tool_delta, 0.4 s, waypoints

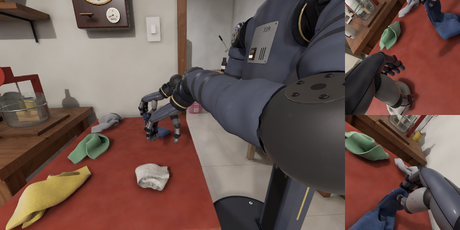R -135 271 727, -27 96 3, -96 -27 12, 0, tips 16 43 121, 21 59 125, 4 58 124, -12 55 121, -27 57 110. L -30 258 477, 0 100 -1, 92 0 -40, 60, tips 15 -9 124, 21 -84 125, 4 -84 125, -12 -85 122, -28 -87 109. Base. Camera 1161, -1 35 94, 100 3 0

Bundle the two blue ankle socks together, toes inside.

R503469495487496510499t501505498i500494498m500499499r500500500l500500500 L500500500500500500501t500499500i500500500m500500500r500500500l500500500
